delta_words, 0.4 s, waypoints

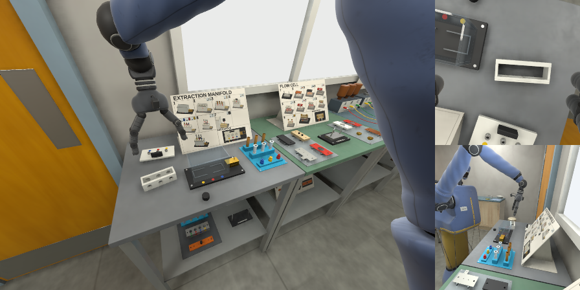R -209 295 452, 8 98 -19, -85 -3 -52, 152, tips 0 -89 176, 15 86 178, -15 86 178. Base. Head -1 34. Camera 1377, 0 57 82, 100 0 0

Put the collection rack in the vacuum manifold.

R left 35 down 82 near 21 tipnear 10 cw 1 tipright 8t500501500i500501500m500501500 B500500500 E500500
